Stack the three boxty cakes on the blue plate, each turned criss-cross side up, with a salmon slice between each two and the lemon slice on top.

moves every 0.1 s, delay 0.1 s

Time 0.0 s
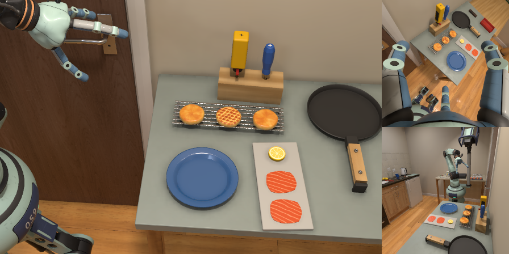C550 R450665445568566532530514406142t500418647i571541647m429541647e338622372

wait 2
R502500501498499500500
R504500502495497500500
R507500504492494500500
R510500505489492499500
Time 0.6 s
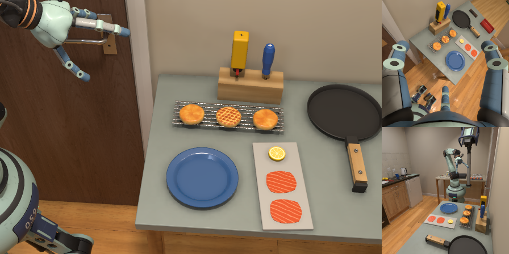C550 R451665446567567530533510406142t500418647i571541647m429541647e340621373

R513501506487489500500
R515502508485487500500
R518503510482485500500
R520504511480482500500
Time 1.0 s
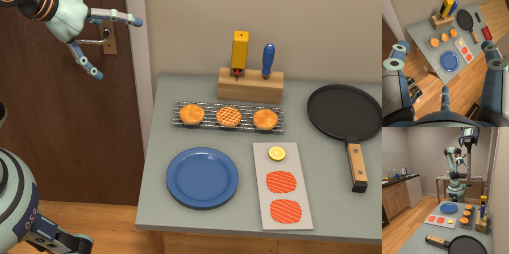C550 R457666449562573527549490414142t500418647i571541647m429541647e347616379

R522506513479479501500
R524508514478477502500
R526511515477475502500
R527514515478473503500
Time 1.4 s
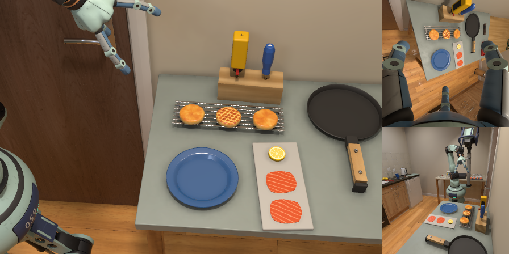C550 R467669454553583520574467442142t500418647i571541647m429541647e361610390

R527517516478471504500
R527520517479469504500
R527523517480467505500
R526525516482467506500
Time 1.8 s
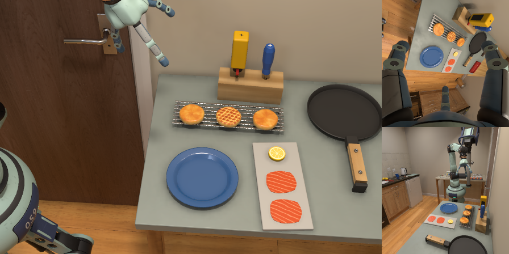C550 R480679462537592512593462501142t500418647i571541647m429541647e385608406

R525527516484467506500
R523528515486467507500
R521529513488468507500
R520531512490468507500
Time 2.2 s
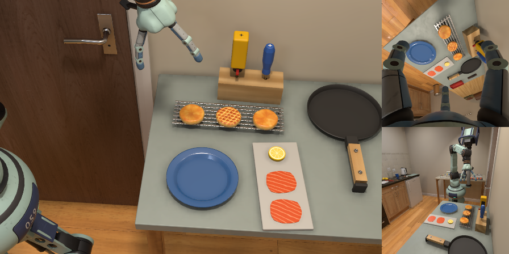C550 R488689468524597507585476547142t500418647i571541647m429541647e399611416

R517530512491470507500
R514528510493472507500
R512527509495475507500
R511525508496478506500
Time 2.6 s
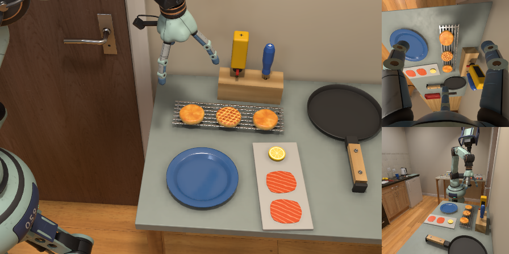C550 R496704473509600502553493584142t500418647i571541647m429541647e418621427

R509522506497481505500
R507518505498484504500
R505515503499487504500
R503511502500491503500
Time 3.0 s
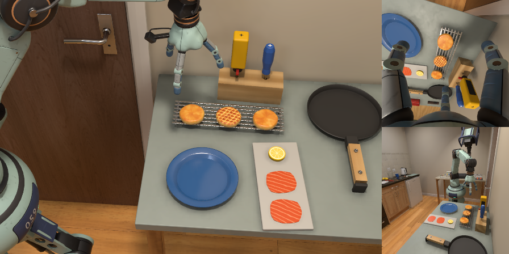C550 R499712475501600500531500595142t500418647i571541647m429541647e426627432

R502506501500495501500
hold
hold
R500502501t500501500i499500500m501500500
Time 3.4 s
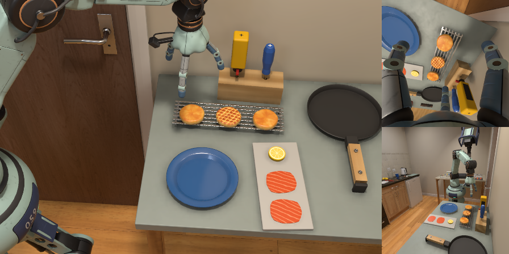C550 R499714476500600500526500597142t500418647i571541647m429541647e427628432

R500504501t500506502i493496503m507496503
R500506500t500504500i496498500m504498500
R500508500t500506502i492495503m508495503
R500511500t500515503i480489504m520489504
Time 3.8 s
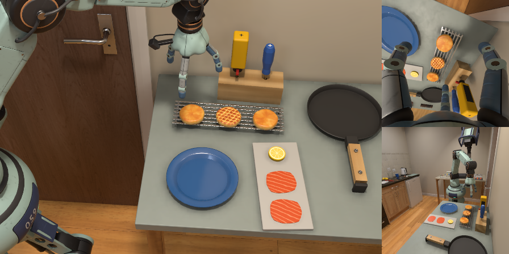C550 R499716476500600500526500596137t500423648i566538648m434538648e428628433

R500512500t500507499i495497498m505497498
R500512500t500506498i497498497m503498497
R500512500t500497498i504502498m496502498
R500513500t500497499i503501498m497501498
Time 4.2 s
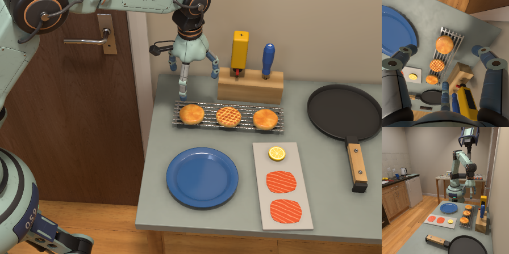C550 R499721476500600500526500596117t500432647i557533648m443533648e429629433

R500513500t500509499i493496499m507496499
R500513500t500512499i493496499m507496499
R500513500t500513499i491495499m509495499
R500515500t500508500i496498500m504498500
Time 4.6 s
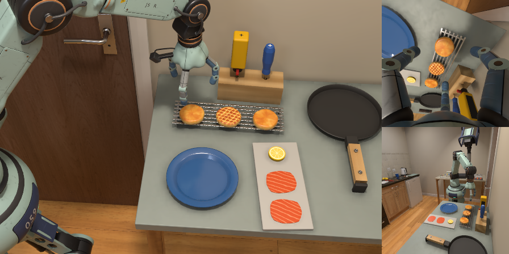C550 R499727476500600500526500596104t500440647i552530647m448530647e430630434

R500518500i496498500m504498500
R500520500t500504500i495497500m505497500
R500520500t500500501i490494500m510494500
R500517500t500511500i478487497m522487497
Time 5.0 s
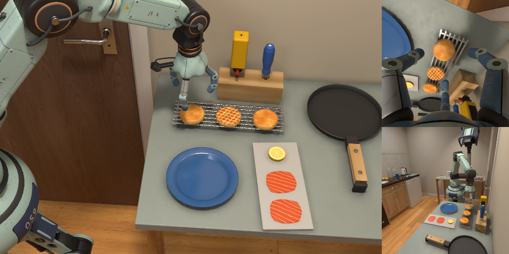C550 R499736476500600500526500596089t500447647i545526647m455526647e433633435

R500513500t500501500i499500500m501500500
Ri505503500m495503500
R500502500
hold
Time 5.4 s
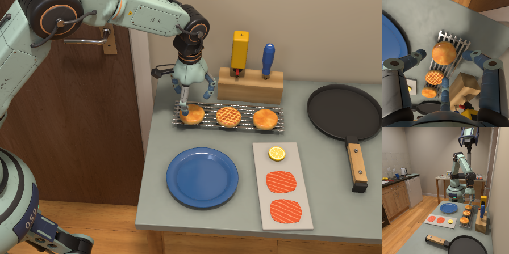C550 R499740476500600500526500596082t500449647i541524647m459524647e434635436

hold
R501507499t500501500
R502515499i499499500m501499500
R503523499t500504500i495497500m505497500
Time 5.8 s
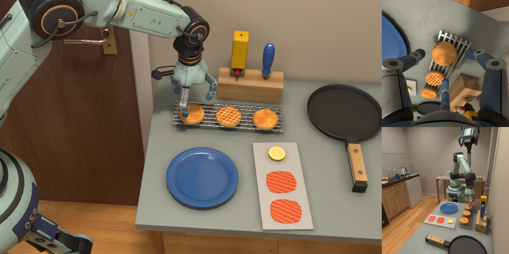C550 R499742476500600500527500596087t500448647i544526646m456526646e435635436

R503528498t500504500i497498500m503498500
R502525498i496498500m504498500
R501518499t500504500i496498500m504498500
R500510500500500500500t500505500i496498500m504498500
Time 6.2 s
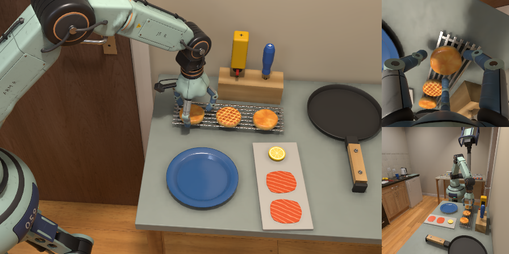C550 R500753475500600500527500596077t500453647i540523646m460523646e439640438

Rt500505500i496497500m504497500
Rt500505500i496497500m504497500
R499498499t500505500i496498500m504498500
R495498493t500502500i498499500m502499500
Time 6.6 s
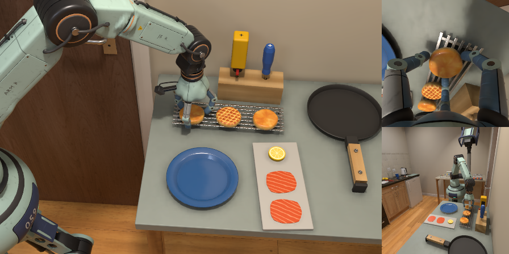C550 R500754475500600500527500596069t500458647i537521647m463521647e440641438

R491498487t500504499i495497499m505497499
R491499487t500504499i495497499m505497499
R493500491
R497501496i495498499m505498499
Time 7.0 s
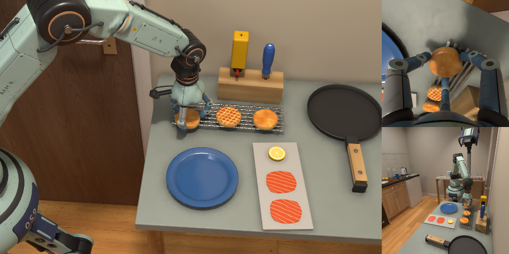C550 R497753470500600500527500596064t500460646i535520646m465520646e438638436

R499502499
Rt500501500i498499500m502499500
R500501499t500497500i502501500m498501500
Rt500495500i504502500m496503500
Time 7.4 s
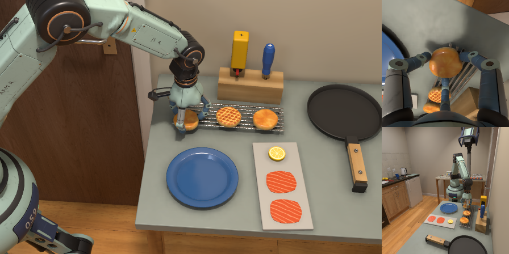C550 R496754470500600500527500596065t500459647i535520646m465520646e437637435

R500500500t500495500i504502500m496503500
Ri503502500m497502500
Rt500496500i504503500m496502500
R499499499505499499500i503502500
R498499498512499498500
